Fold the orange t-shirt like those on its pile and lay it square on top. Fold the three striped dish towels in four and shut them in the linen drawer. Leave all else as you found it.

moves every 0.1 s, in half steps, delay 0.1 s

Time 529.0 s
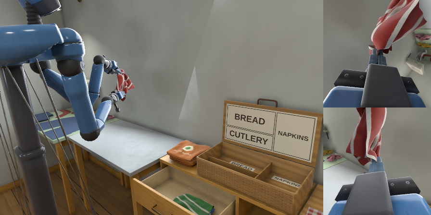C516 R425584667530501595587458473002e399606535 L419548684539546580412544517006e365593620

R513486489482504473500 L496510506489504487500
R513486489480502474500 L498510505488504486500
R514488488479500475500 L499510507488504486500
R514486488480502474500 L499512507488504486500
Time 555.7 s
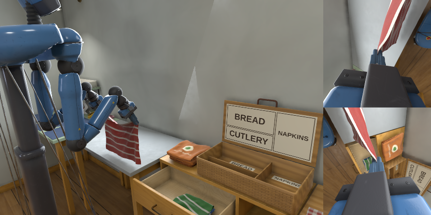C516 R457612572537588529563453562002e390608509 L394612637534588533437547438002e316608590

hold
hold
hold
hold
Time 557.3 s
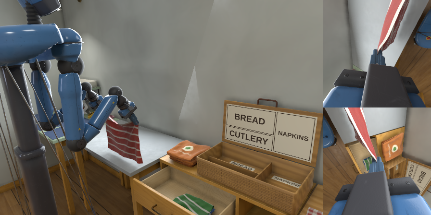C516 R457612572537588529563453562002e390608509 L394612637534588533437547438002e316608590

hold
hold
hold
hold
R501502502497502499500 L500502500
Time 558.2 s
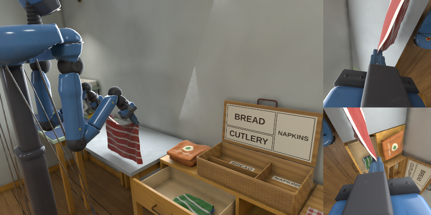C516 R457613572541588525563453562002e391608509 L395613638536588531437547439002e316608590

R506504504491506491500 L504506504496504496500
R504504503493506495500 L504506503496502497500
R503504501496504496500 L501504502497502499500
hold
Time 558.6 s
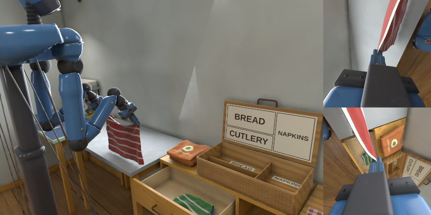C516 R458614573546587519563453561002e392608509 L395614638539588528437547439002e315608589

R499500498
hold
hold
hold
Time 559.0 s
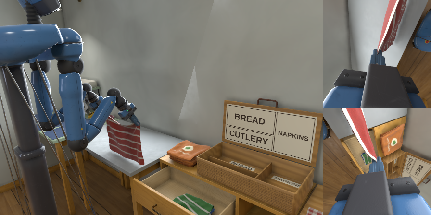C516 R459614573548586518563452561002e392608509 L395615638539588527437547439002e315608589

hold
hold
hold
hold
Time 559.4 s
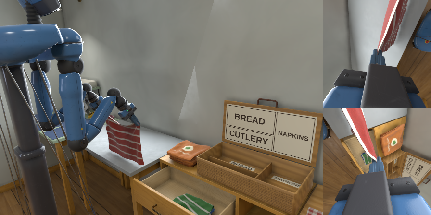C516 R459614573548586518563453561002e392608509 L395615639539588527437547439002e315608589

R507506496498500501500 L507506496
R513514496 L515514495498500501500
R521520501499500503500 L521520503
R528522511 L526520512498500501500
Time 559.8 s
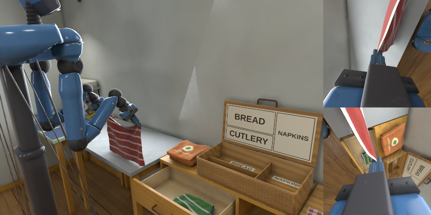C516 R461617573547587517564454562002e392608509 L398617638539588526436546438002e316608590

R530518521498500501500 L529516522
R531512527 L529512528
R529510528 L529512528
R528512529 L529514528
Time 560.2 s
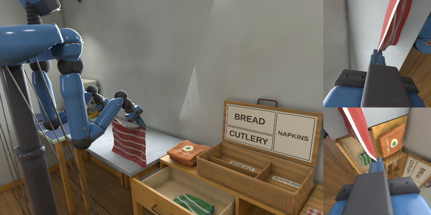C516 R468621578546587516564455562002e396608515 L405621644539589526436546438002e322608593

R527516527502500499500 L527516527502500499500
R526520525 L526518525
R525522523501500497500 L525522523502500499500
R525524523 L523524524
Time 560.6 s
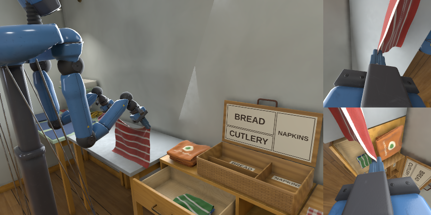C516 R474625584547587517564453562002e400608519 L411625650539588526437547438002e327608596

R522526522 L522526522
R522528522 L521528521
R519530520 L521530521
R518530518 L518530518
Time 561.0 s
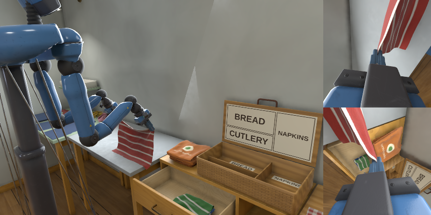C516 R479631589547586517563453562002e402608521 L415631654539588526437547438002e329608598

R513524513 L513524513
R508516507 L509516509
R502508504
hold
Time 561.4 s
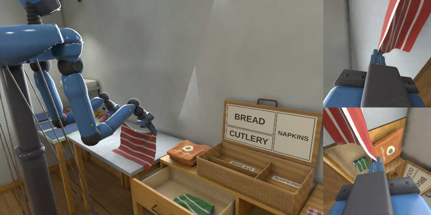C516 R481636591547586517563453561002e404608523 L418636657539588527437547438002e331608599

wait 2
L500500500
hold
L500500500
hold
R503502501 L501502502
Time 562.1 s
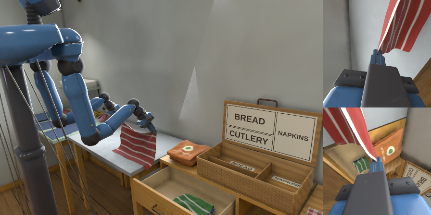C516 R481636591548586517563453562002e404608523 L418636657539588527437547438002e331608599

R508508507 L506508508502500499500
R514514515502498499500 L514514515
R520524522 L518524522
R520534522502500499500 L518534522501500497500
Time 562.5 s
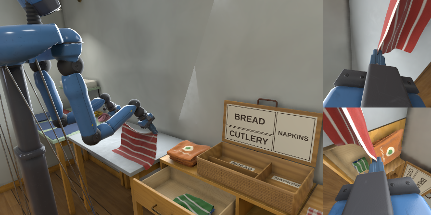C516 R484638594548586518563452562002e405608525 L420638659540588527437548439002e333607601

R515538517503500496500 L515538517503500496500
R508540512504500496500 L510540511504500496500
R502542504506500495500 L504542504506500495500
R499542498507500492500 L497542499507500492500
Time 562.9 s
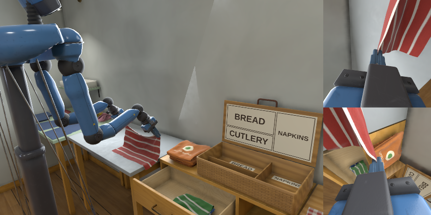C516 R487647597550584520562449560002e405608525 L423648663542586529438551440002e333607601

R495540494509500491500 L493538495511500490500
R487534491511498490500 L486534489511500490500
R478526482511498490500 L479526481510502488500
R471518477511500490500 L472520476510502488500
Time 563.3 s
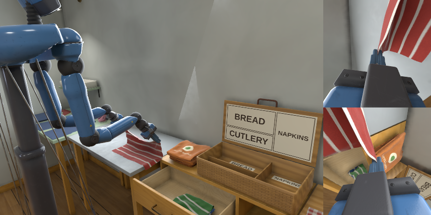C516 R485655596554580525558442557002e401608521 L422655662547581535442558443002e328608597

R470516475511500490500 L469518473509500491500
R471518474511498490500 L470518475509500491500
R473524478509498491500 L474524479511500490500
R477530480509500491500 L477530480511500490500
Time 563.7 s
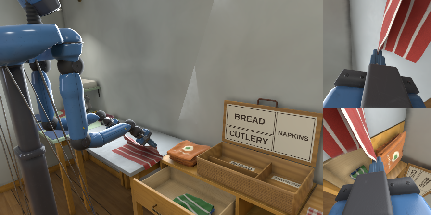C516 R478660590560573532553433552002e392608509 L415660656554574540447567448002e315608589

R478534482512500492500 L479532484511500490500
R479534484511498490500 L479534486511498490500
R481534485509498491500 L479536486509498491500
R481536485509500491500 L479536486509500491500
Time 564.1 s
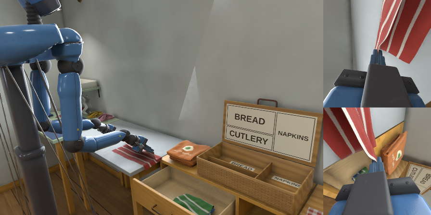C516 R474667587564567537549427548002e388607504 L411667653558567546451574453002e310607586

R483534484509500491500 L481534485509500491500
R482534482510498493500 L480534483508498494500
R481536480508500494500 L480534483508498494500
R482534482504500496500 L483532484505500493500
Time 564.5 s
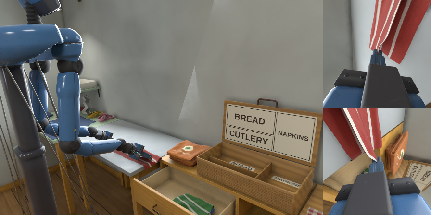C516 R470676582568559543543420542002e385606500 L406676649561560551457580458002e306606584

R485524487503500496500 L487524487
R490514494503500496500 L491516491502500499500
R496506497 L496506496502500499500
hold
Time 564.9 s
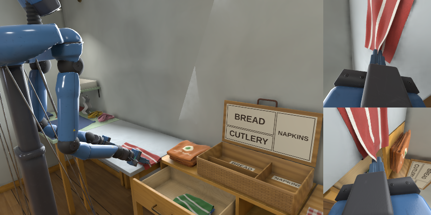C516 R467680580570556544541418540002e385606499 L403681646563557552459582460002e305606584

hold
hold
L499500498502500499500
R499500498503498501500 L497500495502498499500
